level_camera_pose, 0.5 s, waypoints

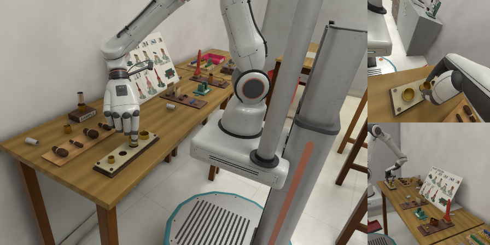R -136 477 727, 8 100 2, 25 0 -97, 13, tips 21 42 176, 22 89 178, 9 63 89, -14 60 80, -31 59 73. Base. Camera 535, 4 49 87, 100 -8 0
R466619432508600502525500403013t500500500i500500500m500500500r500500500l500500500 B500500500

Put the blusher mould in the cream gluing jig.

R466622432507600499525497403000t500510498i501490498l501500500
